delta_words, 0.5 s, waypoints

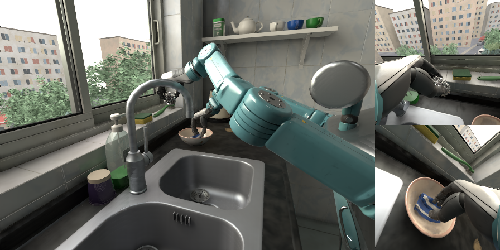R 48 295 864, -5 100 5, -69 -7 72, 22, tips 15 28 124, 21 65 125, 4 67 125. L -73 92 721, -24 77 58, 97 18 17, 17, tips 15 -25 125, 21 -57 125, 4 -58 126. Camera 349, -1 28 96, 100 2 0

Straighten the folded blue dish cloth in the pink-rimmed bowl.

R right 2 down 21 near 3 tipaway 0 close 14t500507500i500491500m500492500 L right 0 close 15t500496499i500501500m500502498
